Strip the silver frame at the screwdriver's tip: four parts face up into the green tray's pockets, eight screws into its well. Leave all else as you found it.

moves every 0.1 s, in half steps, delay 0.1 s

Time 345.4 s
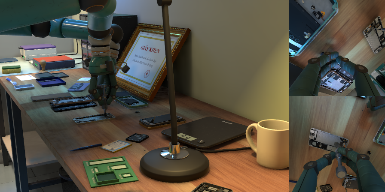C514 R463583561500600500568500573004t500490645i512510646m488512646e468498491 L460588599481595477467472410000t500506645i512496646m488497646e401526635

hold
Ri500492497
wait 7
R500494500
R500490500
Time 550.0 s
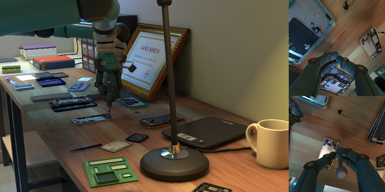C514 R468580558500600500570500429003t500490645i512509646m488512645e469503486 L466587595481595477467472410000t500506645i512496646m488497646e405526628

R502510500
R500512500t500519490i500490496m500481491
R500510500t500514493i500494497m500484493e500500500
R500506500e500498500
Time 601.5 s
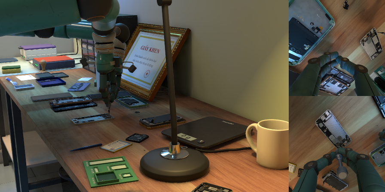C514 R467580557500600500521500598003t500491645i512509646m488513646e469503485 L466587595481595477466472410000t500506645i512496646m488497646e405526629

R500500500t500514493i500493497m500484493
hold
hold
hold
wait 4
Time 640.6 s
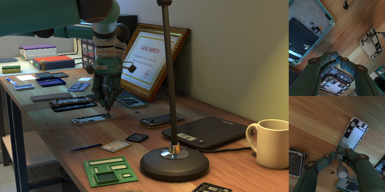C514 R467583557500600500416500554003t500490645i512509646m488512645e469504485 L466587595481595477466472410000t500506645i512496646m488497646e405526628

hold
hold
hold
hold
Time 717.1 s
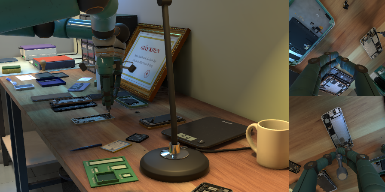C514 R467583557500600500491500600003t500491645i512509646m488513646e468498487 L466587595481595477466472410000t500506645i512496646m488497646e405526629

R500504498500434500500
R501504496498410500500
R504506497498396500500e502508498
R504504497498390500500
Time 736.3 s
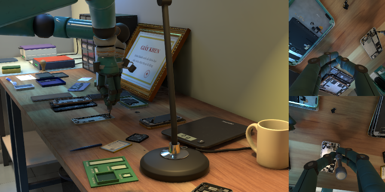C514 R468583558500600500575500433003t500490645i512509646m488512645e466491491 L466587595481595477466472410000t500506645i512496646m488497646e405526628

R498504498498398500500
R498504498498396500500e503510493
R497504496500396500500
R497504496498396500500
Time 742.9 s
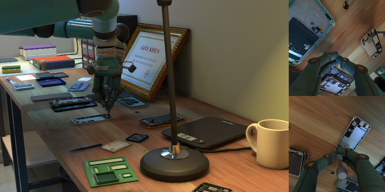C514 R468583556500600500416500554003t500491645i512509646m488513645e469500486 L466587595481595477466472410000t500506645i512496646m488497646e405526628

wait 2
R500496500
R500492500
Rt500518491i500491497m500480491
Rt500514493i500494498m500483493
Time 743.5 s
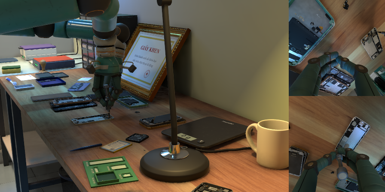C514 R468582556500600500416500554003t500491645i512509646m488513646e469500486 L466587595481595477466472410000t500506645i512496646m488497646e405526628

R498498498
R497500496
hold
R500504500
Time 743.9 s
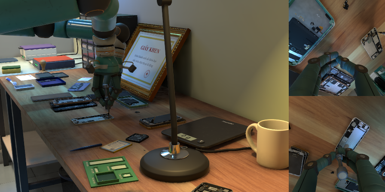C514 R467582556500600500416500554004t500490645i512510646m488513646e469500485 L466587595481595477466472410000t500506645i512496646m488497646e405526628

R500504500
R500504500
R500504500
hold
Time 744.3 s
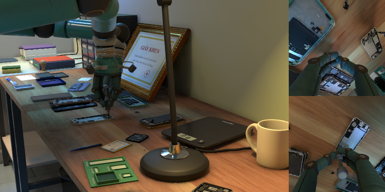C514 R467583556500600500416500554004t500490645i512510646m488513646e469500485 L466587595481595477466472410000t500506645i512496646m488497646e405526628

Rt500516492i500493497m500482492
Rt500518491i500491496m500481491
Rt500520489i500489495m500479490
Rt500521489m500478490
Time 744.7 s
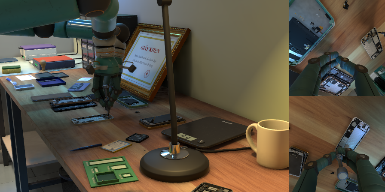C514 R467583556500600500416500554003t500490645i512509646m488513646e469500485 L466587595481595477467472410000t500506645i512496646m488497646e405526628

R500504500
hold
hold
hold
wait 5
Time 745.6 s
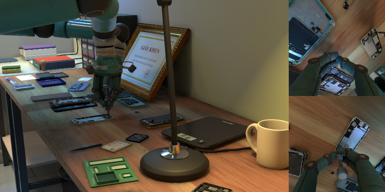C514 R468583556500600500416500554003t500491645i512509646m488513646e469500485 L466587595481595477466472410000t500506645i512496646m488497646e405526628

hold
R500502498
R500500498
hold
R500500500t500518491i500491497m500480491
Rt500514493i500495498m500483493
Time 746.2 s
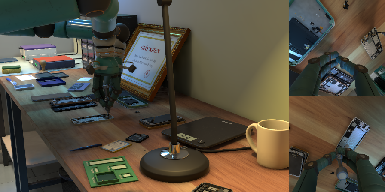C514 R467583556500600500416500554003t500491645i512509646m488513646e469500485 L466587595481595477467472410000t500506645i512496646m488497646e405526628

R500502500
R500504500
R500506500i500494497
Rt500517492i500492497m500481492
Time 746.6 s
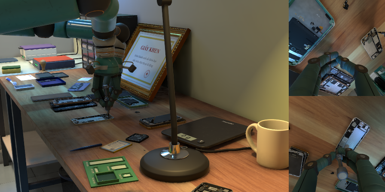C514 R467583556500600500416500554004t500490645i512510646m488513646e469500485 L466587595481595477466472410000t500506645i512496646m488497646e405526628

Rt500519490i500490496m500480490
Rt500521489i500489495m500478489
hold
hold
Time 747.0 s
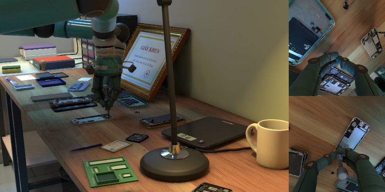C514 R467583556500600500416500554003t500491645i512509646m488513645e469500485 L466587595481595477467472410000t500506645i512496646m488497646e405526628

hold
hold
hold
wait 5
R500504500500496500500
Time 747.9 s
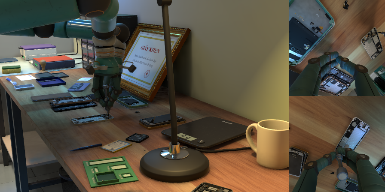C514 R467583556500600500416500554003t500491645i512509646m488513645e469500485 L466587595481595477466472410000t500506645i512496646m488497646e405526628

R500504500500470500500e500500500
R502504500500440500500
R502504502498416500500e500502502
R502504502498402500500
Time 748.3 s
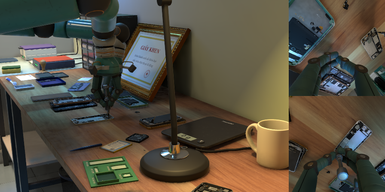C514 R468583556501600500404500528003t500491645i512509646m488513645e469500485 L466587595481595477466472410000t500506645i512496646m488497646e405526628

R502504502498396500500
R502504502500394500500e502510498
R501504504500394500500
R501504504498394500500e501506504
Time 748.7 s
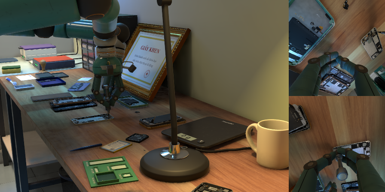C514 R468583556501600500411501454003t500491645i512509646m488513645e469502485 L466587595481595477466472410000t500506645i512496646m488497646e405526628

R500504502498394500500
R500504502498402500500
R500504502500438500500
R498504500500476500500e500500500
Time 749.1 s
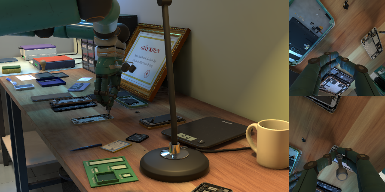C514 R468583557500600500457500410003t500491645i512509646m488513645e469503485 L466587595481595477467472410000t500506645i512496646m488497646e405526628

hold
R500504500
hold
hold
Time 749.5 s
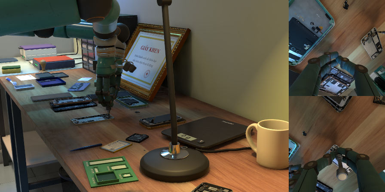C514 R468583557500600500467500406003t500491645i512509646m488512645e469503485 L466587595481595477466472410000t500506645i512496646m488497646e405526628

hold
hold
hold
hold
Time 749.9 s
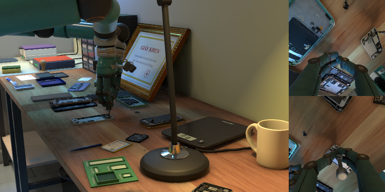C514 R468583557500600500467500406003t500491645i512509646m488512645e469503485 L466587595481595477466472410000t500506645i512496646m488497646e405526628

hold
hold
hold
R500502500
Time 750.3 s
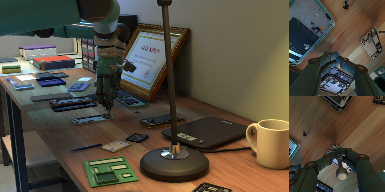C514 R468583557500600500467500406003t500491645i512509646m488512645e469503485 L466587595481595477467472410000t500506645i512496646m488497646e405526628

R500498500
hold
Rt500519490i500492497m500480491
R498500500t500514493i500495499m500483493
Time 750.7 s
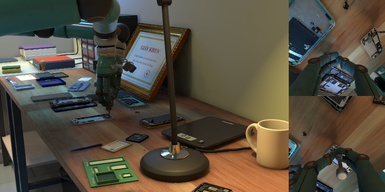C514 R468583557500600500467500406003t500491645i512509646m488513645e469503485 L466587595481595477467472410000t500506645i512496646m488497646e405526628

R498502500
R500504500i500494498
hold
R500506500t500517492i500492497m500481491
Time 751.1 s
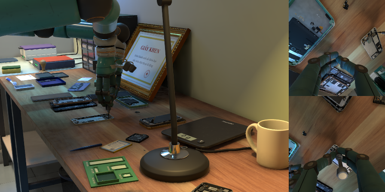C514 R468583557500600500467500406004t500490645i512510646m488513646e469503485 L466587595481595477466472410000t500506645i512496646m488497646e405526628

Rt500519490i500491496m500480490
Rt500521489i500489495m500478489
hold
hold
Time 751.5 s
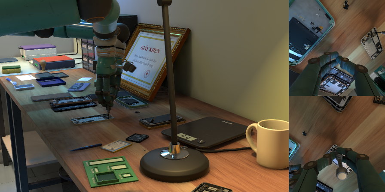C514 R468583557500600500467500406003t500491645i512509646m488513645e469503485 L466587595481595477467472410000t500506645i512496646m488497646e405526628

hold
hold
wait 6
R500500500
R500498500
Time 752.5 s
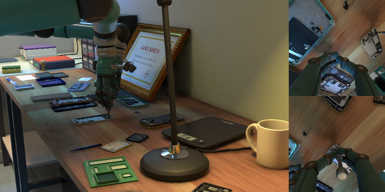C514 R468583557500600500467500406003t500491645i512509646m488512645e469503485 L466587595481595477466472410000t500506645i512496646m488497646e405526628

R502498500
Rt500516492i500494498m500482492
R500500500t500514493i500495498m500483492
R500502500m500483493
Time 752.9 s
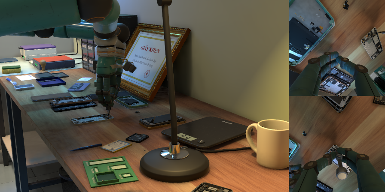C514 R468583557500600500467500406004t500490645i512509646m488513645e469503485 L466587595481595477466472410000t500506645i512496646m488497646e405526628

R500504500
R500504500
hold
Rt500517492i500493497m500482492
